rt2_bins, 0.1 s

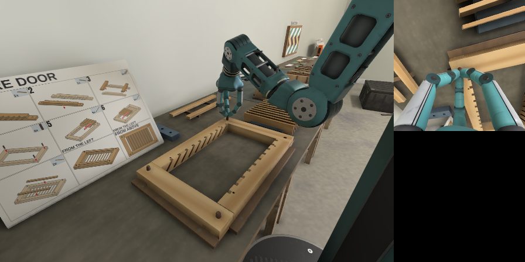R 335 -296 64, 0 0 -100, -24 97 0, 2, tips 0 -8 153, 9 5 153, -9 5 153. Base. Camera 337 394 357, 15 -86 -48, -99 -16 -2

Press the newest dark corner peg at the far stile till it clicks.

0 128 128 125 128 128 128 255 128 128 128 128 128 128 128 128 128 128 128 128
